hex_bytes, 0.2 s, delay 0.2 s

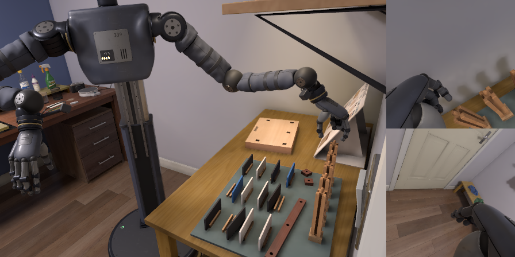R -467 412 640, 0 100 0, 12 0 -99, 96, tips 15 -12 123, 21 106 124, 4 106 125, -13 107 122, -28 104 102. L 441 454 832, 0 100 0, -86 0 51, 33, tips 15 -14 124, 15 -80 125, 6 -44 74, -10 -40 66, -22 -39 60. Base. Camera 664, -4 42 91, 100 9 0

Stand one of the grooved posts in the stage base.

8008008008008008000008008008008008008008008008008008008008008008007EA7E3811800800800A5F800800800800800800800800800800800800800800800800800800
